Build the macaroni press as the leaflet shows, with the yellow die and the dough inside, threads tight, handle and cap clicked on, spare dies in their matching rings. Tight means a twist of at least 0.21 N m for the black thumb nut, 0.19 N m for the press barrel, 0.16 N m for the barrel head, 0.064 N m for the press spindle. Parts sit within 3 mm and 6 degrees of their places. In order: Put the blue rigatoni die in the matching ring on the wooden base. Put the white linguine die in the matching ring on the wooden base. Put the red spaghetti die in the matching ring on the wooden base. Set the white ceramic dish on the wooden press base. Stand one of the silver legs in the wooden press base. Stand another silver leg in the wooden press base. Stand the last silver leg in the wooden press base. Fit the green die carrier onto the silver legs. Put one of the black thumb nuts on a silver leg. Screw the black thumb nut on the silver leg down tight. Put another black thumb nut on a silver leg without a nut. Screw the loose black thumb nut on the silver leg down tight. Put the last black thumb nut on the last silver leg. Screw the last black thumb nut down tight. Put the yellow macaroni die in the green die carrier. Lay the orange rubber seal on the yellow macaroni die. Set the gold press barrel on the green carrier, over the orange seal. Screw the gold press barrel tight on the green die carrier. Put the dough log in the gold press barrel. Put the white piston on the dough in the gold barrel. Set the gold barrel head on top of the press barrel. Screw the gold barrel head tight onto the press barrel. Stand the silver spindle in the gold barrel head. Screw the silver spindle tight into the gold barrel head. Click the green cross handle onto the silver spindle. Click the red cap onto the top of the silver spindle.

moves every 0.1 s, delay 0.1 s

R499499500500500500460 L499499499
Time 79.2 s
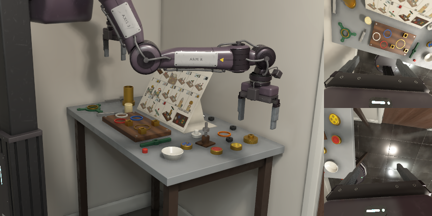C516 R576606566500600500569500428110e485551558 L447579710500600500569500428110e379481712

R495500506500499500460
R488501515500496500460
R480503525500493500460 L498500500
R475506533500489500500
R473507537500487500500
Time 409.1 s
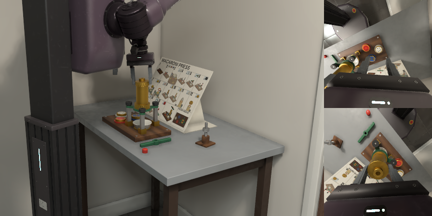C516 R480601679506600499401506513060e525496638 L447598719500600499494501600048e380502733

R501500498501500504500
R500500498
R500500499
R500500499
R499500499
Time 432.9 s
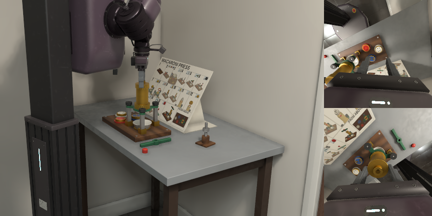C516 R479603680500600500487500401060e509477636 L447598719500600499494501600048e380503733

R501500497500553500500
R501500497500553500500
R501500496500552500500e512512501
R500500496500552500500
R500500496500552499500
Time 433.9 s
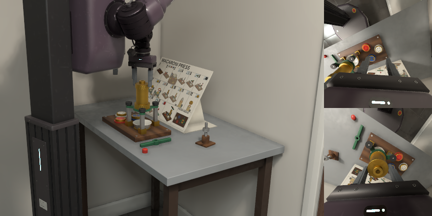C516 R480603680500600501413500550060e523490636 L447598719500600499494501600048e380502733

R499500496499552501500e509514501
R499500496499552501500
R498500497500552501500
R498500497500552501500
R498500497500552501500e506513501
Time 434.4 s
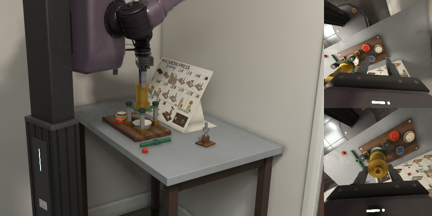C516 R480603680501600500493500600060e528497636 L447598719500600499494501600048e380502733

R498500497500552501500
R498500498500552500500
R498500498500552500500e505513501
R498500498500552501500
R499500498501549501500
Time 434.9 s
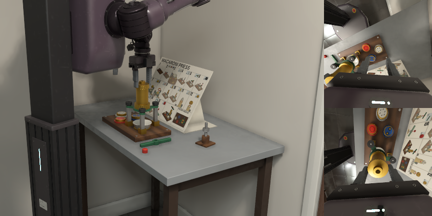C516 R480603679501600500579500562060e531504636 L447598719500600499494501600048e380502733

R499500499501531500500
R499499499500512500500
hold
hold
R499499498500502500510
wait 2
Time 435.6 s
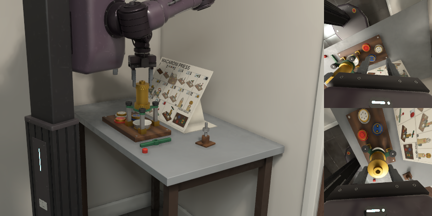C516 R480603679501600500595499530060e532508636 L447598719500600499494501600048e380502733

hold
hold
R500500499
hold
hold
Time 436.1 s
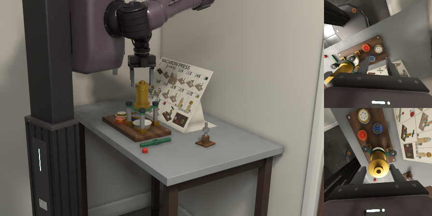C516 R479603679501600500596500529070e532508636 L447598719500600499494501600048e380502733

hold
hold
R500486498501499500476e496480495
R503472497501498500500e496468488
R514464492500494500500e505473477
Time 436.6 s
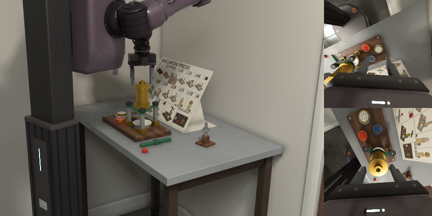C516 R480599679501600500596499529069e532504635 L447598719500600499494501600048e380503733

R526466486499490501500e513480467
R537477481500488501500
R543490478500486500500e516489458
R544499477500484500500e511489460
R542505478500484500500e510495463
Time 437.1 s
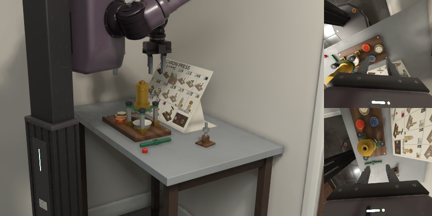C516 R497587671500600500587500549046e538493617 L447598719500600499494501600048e380502733

R541509479500483499500
R541512479500482499500
R540516480500482499500e512516472
R539519480500482500500e510517475
R538521480499482500500
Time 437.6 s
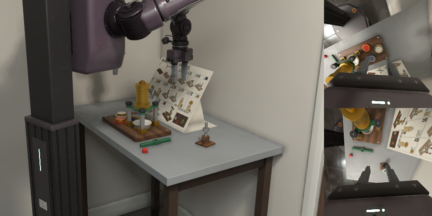C516 R520594660500600500566500575046e545496597 L447598719500600499494501600048e380503733

R537523481500482499500e508519479
R535527482500483499500e508524481
R533531483500485499500e507525485
R530536485500486499500e507529488
R525539487500487500500e507532490
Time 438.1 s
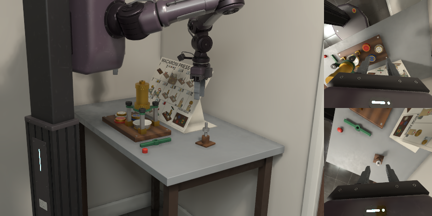C516 R540610651500600500540500592046e549507585 L447598719500600499494501600048e379503733

R516536491500490500500e505530496
R508530495501494499500e503524499
R502519498501497499500e501516503
R499510499
hold
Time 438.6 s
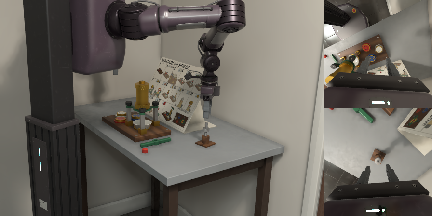C516 R546626647500600500527500596046e551521582 L447598719500600499494501600048e379503733

R499500500
hold
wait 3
R498499500
R498499501
hold
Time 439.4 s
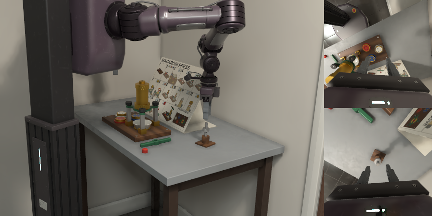C516 R546626648500600500527500596046e551522582 L447598719500600499494501600048e379503733

hold
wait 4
R499508499e501506503
R499516499e501515505
R499521498
R499522498
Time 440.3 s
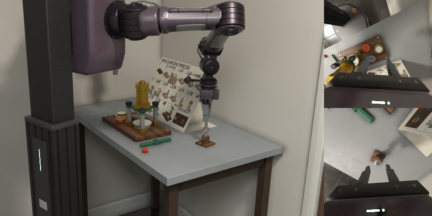C516 R546630648500600500527500596046e551525583 L447598719500600499494501600048e379503733

R499520499
R499516499
R499511500
R499507499
hold
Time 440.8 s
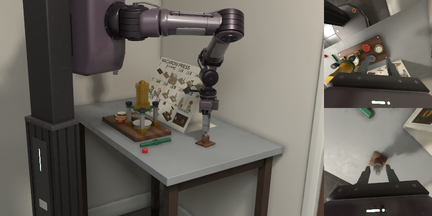C516 R546640647500600500527500596046e552529586 L447598719500600499494501600048e379503732

hold
R499499500500500500460
R499499500500500500460
R499499499500500500460
hold
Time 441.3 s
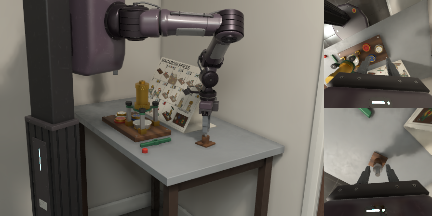C516 R546641648500600500527500596045e552530586 L447598719500600499494501600048e379503732

R499499499500500500461
hold
hold
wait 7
R499487500
R499473500500499500500
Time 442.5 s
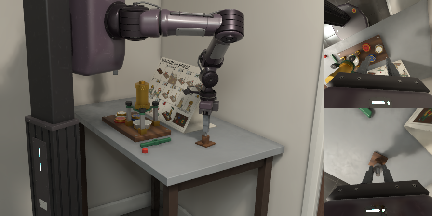C516 R546640647500600500527500596026e552530586 L447598719500600499494501600048e379503732

R497461501500494499500
R495456501500489499500
R491459504500483500500e499481499
R486464506499478501500
R483469508499475500500
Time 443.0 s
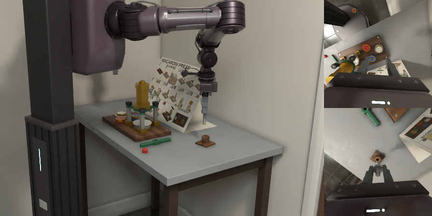C516 R543620649500600500507500600026e551522581 L447598719500600499494501600048e379503733

R482473509500474500500
R481474509500473500500
R480475508500472500500e498485512
R480478509500472500500e496478515
R480479509500472500500e495478516
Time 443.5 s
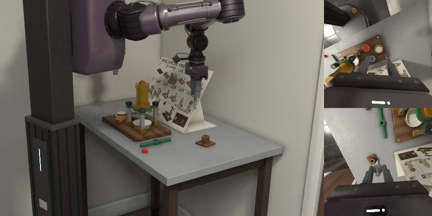C516 R533606654500600500457500590026e551515585 L447598719500600499494501600048e379503733

R480480509500471500500e496483515
R480481509500471501500e496487515
R480482509500471501500e495486515
R480482509500471500500e492478516
R479483509500471500500e491477516
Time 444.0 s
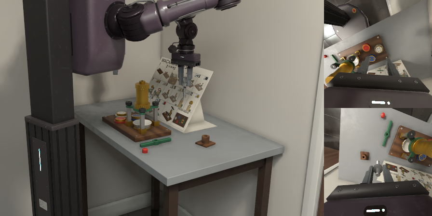C516 R522596659500600500416500554026e548505593 L447598719500600499494501600048e379503733

R479483509500471500500e492483515
R479484509500471500500e492487515
R479484509500471500500e492487515
R478485510500471501500e491488517
R478485510500471501500e491488516
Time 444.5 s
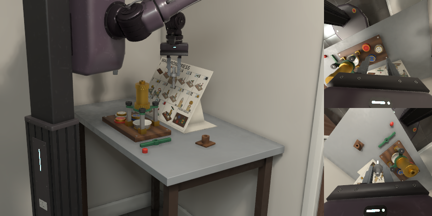C516 R511587664500600500400500501026e543495601 L447598719500600499494501600048e379503733

R478485510501471500500e489488516
R477485510500471500500e488488517
R475486511500472500500e487488518
R474486512500473500500e487488518
R473487512500473500500e486489519
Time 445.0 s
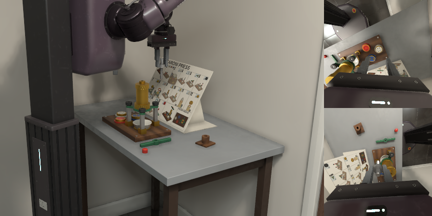C516 R498579671500600500414500448026e537488609 L447598719500600499494501600048e379503733

R472488513500474501500e484489520
R469490514500475501500
R468494514501477500500
R476503510500483500500
R485510506500489500500
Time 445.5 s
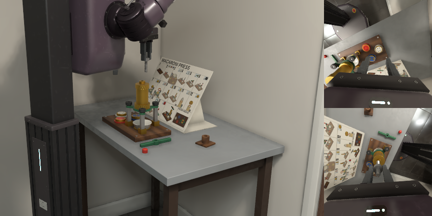C516 R482575678500600500447500415026e527482621 L447598719500600499494501600048e379503733

R493512502
R499508499501498500500
R501503498
R500500498
hold
